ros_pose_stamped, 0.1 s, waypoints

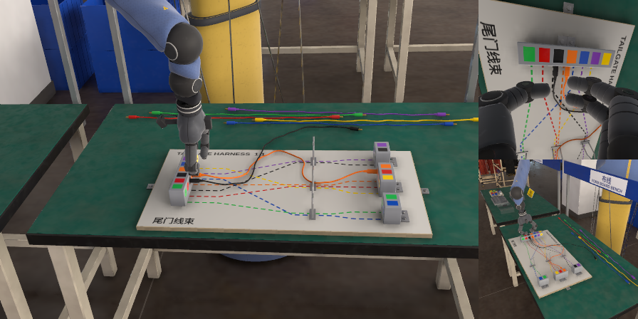R 587 -656 106, -17 12 -98, -69 69 20, 24, tips 0 -24 159, 15 23 160, -15 23 160. Base. Camera 1666 -1317 882, -68 51 -52, 62 78 -6
pose: {position: {x: 0.5867, y: -0.6555, z: 0.1056}, orientation: {x: 0.383, y: -0.918, z: -0.089, w: 0.054}}
gripper: {position: 0.0244}
thumb: {thumb_x: 0.0000, thumb_y: -0.0240, thumb_z: 0.1586}
index: {index_x: 0.0152, index_y: 0.0228, index_z: 0.1598}
middle: {middle_x: -0.0152, middle_y: 0.0230, middle_z: 0.1604}
base: {forward: 0.0000, left: 0.0000, turn_left: 0.000}

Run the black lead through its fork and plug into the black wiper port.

pose: {position: {x: 0.5854, y: -0.6542, z: 0.1216}, orientation: {x: 0.380, y: -0.922, z: -0.067, w: 0.038}}
thumb: {thumb_x: 0.0000, thumb_y: -0.0243, thumb_z: 0.1586}
index: {index_x: 0.0152, index_y: 0.0227, index_z: 0.1599}
middle: {middle_x: -0.0152, middle_y: 0.0231, middle_z: 0.1600}
base: {forward: 0.0000, left: 0.0000, turn_left: 0.001}
